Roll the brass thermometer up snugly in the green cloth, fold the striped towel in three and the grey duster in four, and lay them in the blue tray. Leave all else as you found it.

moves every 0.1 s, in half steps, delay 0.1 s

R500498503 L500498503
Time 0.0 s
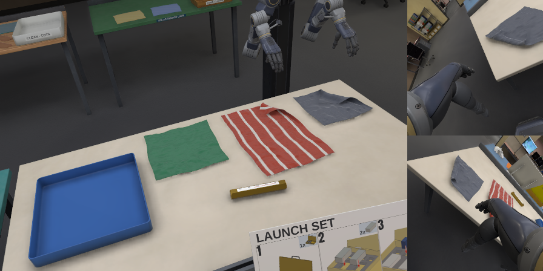C537 R574696644500600500543500410096t515488623i521606624m504606625r487607622l472604602e555704714 L664695663500600500457500590096t515512623i521394624m504394625r487393622l472396602e644698740

hold
Li501500500r500511501l500502501
L501500501i502500500m501500500r500542494l502524507
Lm502500500r502564467l506554496
Li502500500r503553447l507562468
Lr502525453l504539454
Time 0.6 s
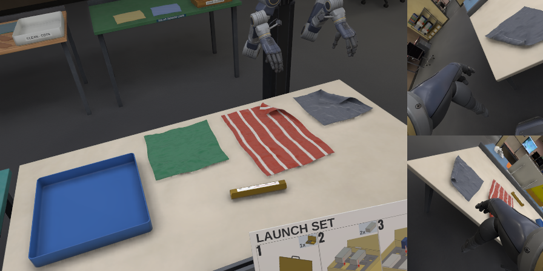C537 R574696644500600500543500410096t515488623i521606624m504606625r487607622l472604602e555704714 L664695663500600500457500590096t515512623i523395624m505394625r488435615l474421609e644698740

Lr501504475l501512464
Ll501500485
Lr500500498l501500497
Lr500500498l501500498
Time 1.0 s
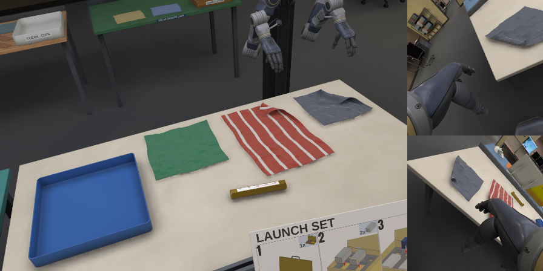C537 R574696644500600500543500410096t515488623i521606624m504606625r487607622l472604602e555704714 L664695663500600500457500590096t515512623i524395624m506394625r490460568l478461564e644698740

Ri501500500r500489501l500498501
Ri502500500m501500500r500458494l502476507 Ll500500498
Rm502500500r502436467l506446496 Ll500500498
Rm502500500r503448447l507438468
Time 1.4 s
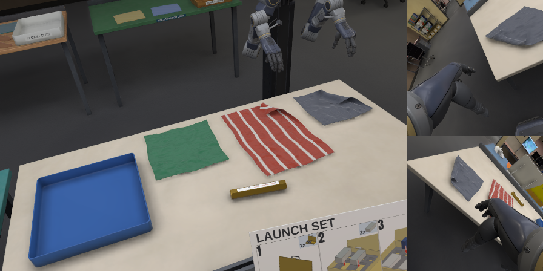C537 R574696644500600500543500410096t515488623i522605624m504606625r487579621l473591608e555704714 L664695663500600500457500590096t515512623i524395624m506394625r490460566l479461561e644698740

Ri501500500r502476454l504461454
Rr501496475l502487462
Rl500501484
Rt500501500i500499500m500499500r500500496l501500495 Lt500499500i500501500m500501500
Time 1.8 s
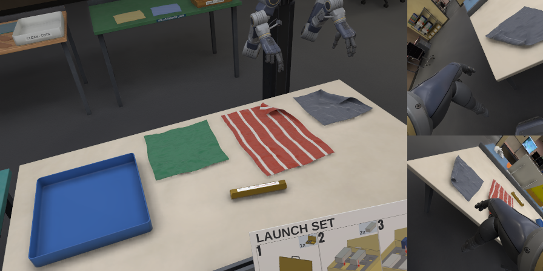C537 R574696644500600500543500410096t515488623i524605624m506606625r490540569l478539563e555704714 L664695663500600500457500590096t515512623i524395624m506394625r490460566l478461560e644698740

R517498495t500509501i500488501m500491500l501500497 L520500504t500491501i500512501m500509500
R542498483t500511501i500485501m500488500 L548500505t500489501i500515501m500512500
R562500473t500515501i500487500m500488500l500500499 L572502504t500485501i500513500m500512500
R574500465t500512500i500489500m500488500 L586502505t500488500i500511500m500512500
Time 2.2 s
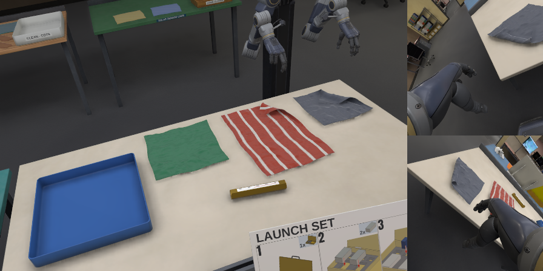C537 R580696641500600500543500410082t515497624i524593625m506597625r490540566l479539560e554704712 L671695663500600500457500590083t515503624i524407625m506403625r490460566l478461560e645698739

R581498464t500513500i500488500m500488500 L595502505t500488500i500512500m500512500
R582498462t500514500i500487500m500488500 L596502507t500493500i500506500m500512500
R581498464t500513500i500488500m500488500 L593502507t500494500i500505500m500505500e521492467
R581498464t500511500i500495500m500488500 L593502507t500495500m500505500e521488464
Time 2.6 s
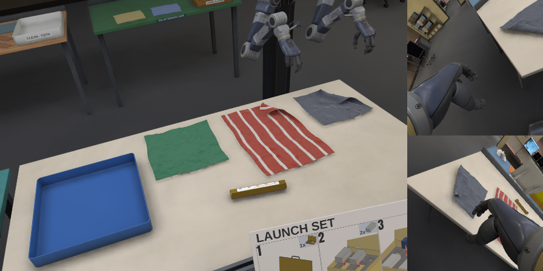C537 R597696632500600501543501410052t515513624i524578625m506582625r490540566l479539560e551700699 L692696664500600500457500590057t515490624i524419625m506418625r490460566l478461560e650698734

R575498466t500503500i500495500m500495500 L587502506t499500500i500501500m500501500e526488463
R565498470t500502500m500495500 L578502505t500493500i500504500m500505500r500499499l500500499e525490466
R543498482t500499500i501500500m500499500 L552502504t500498500i500501500m500501500r500499500
R517498495t500507499i500497500m500495499r500500499l500500499 L520500504t501493499i500504499m500504499r500499499
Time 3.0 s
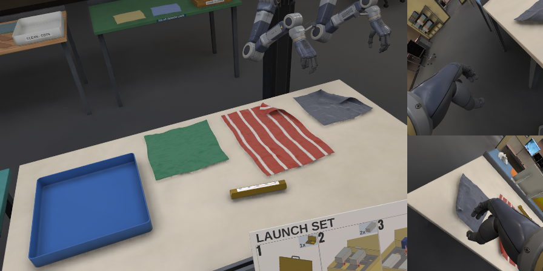C537 R613696625500600500543501410038t515520624i524572625m506574625r490540566l479539560e553695685 L710696664500600500457500590050t515486624i524421625m506421625r490460565l478461560e656695726

Rt500503500i500499500m500498500r500500501l501500500 Lt500501500i500499500m500499500r500500501
Rt500507499i499495499m500496499r500500499l500500499
Rt500499500i500501500m500501500r500500501l501500500
Ri500501500 L501500501
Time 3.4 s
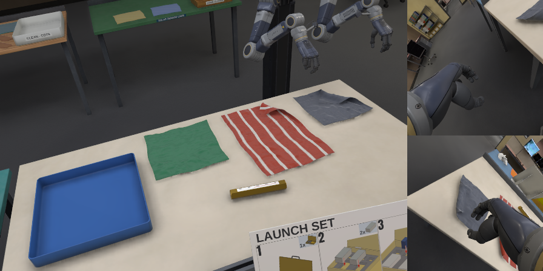C537 R613696624500600500543500410030t515525624i523569625m506570625r490540565l479539559e554695683 L710696665500600500457500590049t515485624i524421625m506421625r490460566l478461559e657695725

hold
hold
R501498504
hold
hold
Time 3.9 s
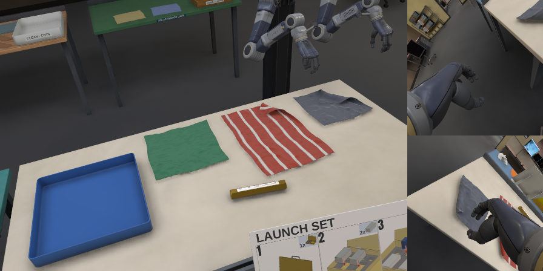C537 R614696624500600500543500410034t515523624i524571625m506572625r490540566l479539559e554695684 L711696664500600500457500590049t515485624i524421625m506421625r490460566l478461559e657695725

hold
B500499500
B501495499
B503489499
B504484499
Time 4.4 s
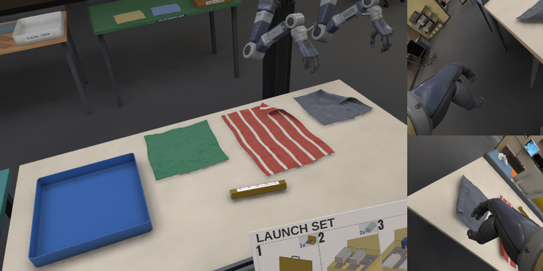C537 R613696624500600500543500410034t515523624i524571625m506572625r490540566l479539559e553695683 L710696664500600500457500590049t515485624i524421625m506421625r490460566l478461559e656695724

B505479498
B506474497
L500498503 B507469497
B508464497
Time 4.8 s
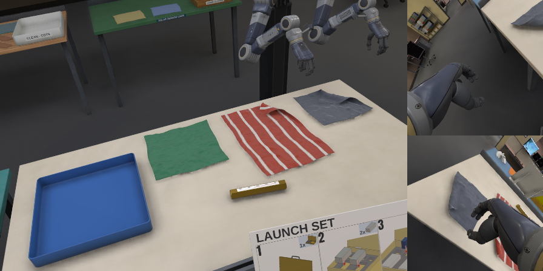C537 R605696618500600500542500409034t515523624i524571625m506572625r490540566l479539559e546695678 L702696658500600500458500591049t515485624i524421625m506421625r490460566l478461559e648695718

B509460496
B510456496
B511452495
B512448495
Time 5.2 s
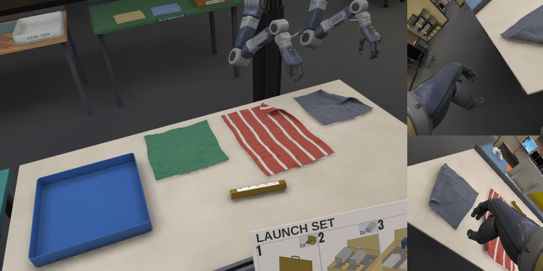C537 R590696607500600500541500409034t515523624i524571625m506572625r490540566l479539559e531695668 L687696646500600500459500591049t515485624i524421625m506421625r490460566l478461559e634695707

B513445495
B513442494
B513439494
B514437494
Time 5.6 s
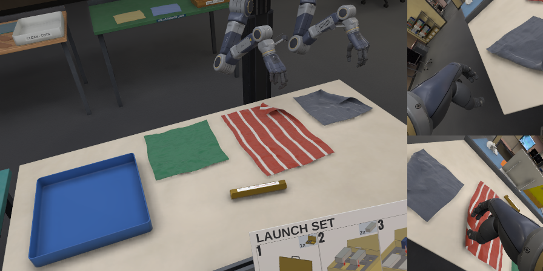C537 R567696593500600500540500408034t515523624i524571625m506572625r490540566l479539559e510695654 L666696629500600500460500592049t515485624i524421625m506421625r490460566l478461559e614695691

B515435494
B516433493
B516432493
B516431493
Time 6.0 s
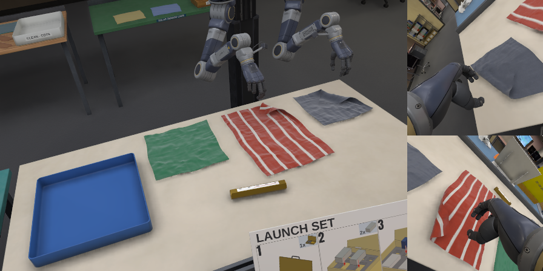C537 R541696575500600500538500407034t515523624i524571625m506572625r490540566l479539559e484695638 L640696610500600500462500593049t515485624i524421625m506421625r490460566l478461559e589695673

B516430494
B516430494
B515431493
B515432493
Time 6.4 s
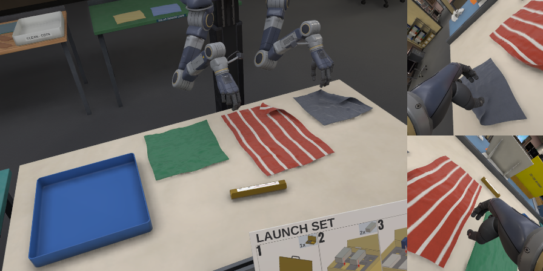C537 R512696557500600500536500407034t515523624i524571625m506572625r490540566l479539559e457695621 L612696590500600500464500593049t515485624i524421625m506421625r490460566l478461559e562695654

B515433493
B515434494
B515436494
B514438494
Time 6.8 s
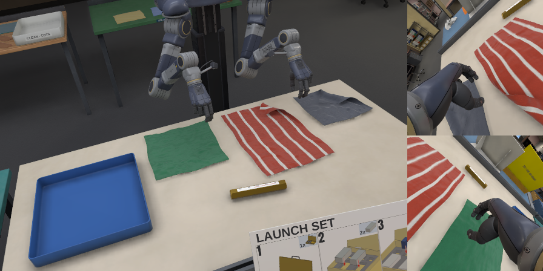C537 R484696541500600500534500406034t515523624i524571625m506572625r490540566l479539559e430695605 L584696572500600500466500594049t515485624i524421625m506421625r490460566l478461559e536695637

B513441494
B513444495
B512447495
B511450495
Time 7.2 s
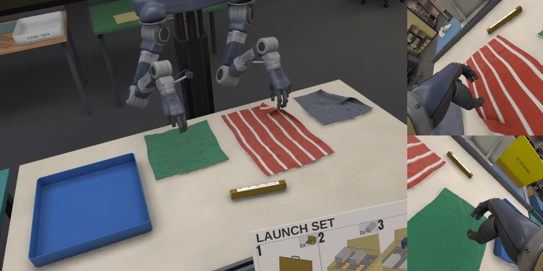C537 R458696527500600500532500405034t515523624i524571625m506572625r490540566l479539559e406695592 L559696556500600500468500595049t515485624i524421625m506421625r490460566l478461559e512695621

B510454495
B510459496
B509464497
B508468497
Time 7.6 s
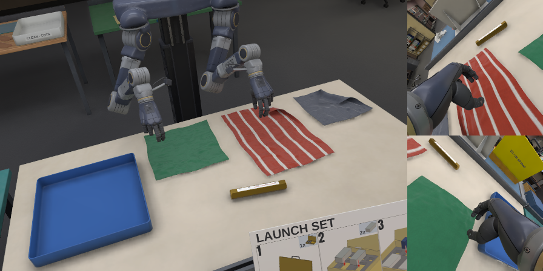C537 R438696516500600500531500405034t515523624i524571625m506572625r490540566l479539559e387695582 L540696543500600500469500595049t515485624i524421625m506421625r490460566l478461559e494695610

R503498503 L503500503 B506472497
B505477498
B504482498
B503488499
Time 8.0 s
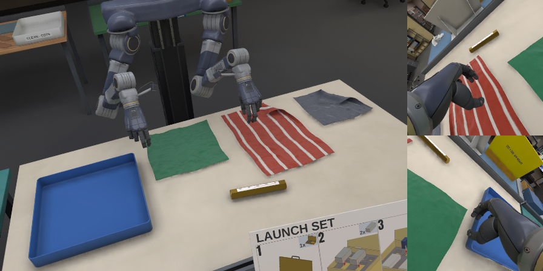C537 R426696509500600500530500405034t515523624i524571625m506572625r490540566l479539559e375695576 L528696536500600500470500595049t515485624i524421625m506421625r490460566l478461559e482695603

B502493499
hold
hold
hold
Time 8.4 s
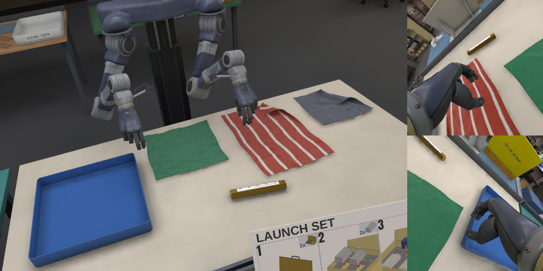C537 R423696507500600500530500405034t515523624i524571625m506572625r490540566l479539559e372695574 L524696534500600500470500595049t515485624i524421625m506421625r490460566l478461559e479695601

hold
hold
L501500472496502498500
L505502441490504498500
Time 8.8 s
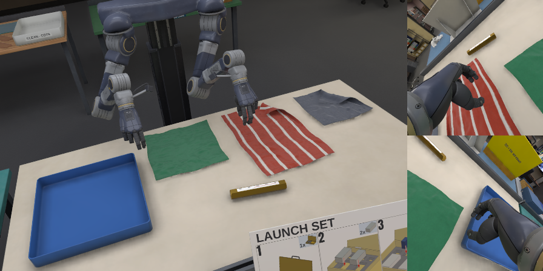C537 R423696507500600500530500405034t515523624i524571625m506572625r490540566l479539559e372695574 L524696534500600500470500595049t515485624i524421625m506421625r490460566l478461559e479695601

L508502420487506498500
L507502410487506498500
L507502407486506497500
L507502407485506495500e506474465
